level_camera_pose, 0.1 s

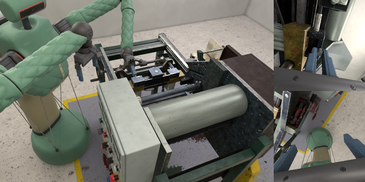R -208 658 775, 0 100 0, -41 0 -91, 110. L 22 858 991, 28 8 -96, 1 -100 -8, 13. Camera 1845, 3 71 70, 100 -4 0
R448665444500600500459500409110 L506714498528508404501400492013

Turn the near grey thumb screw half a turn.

L506714497527509404500400491034
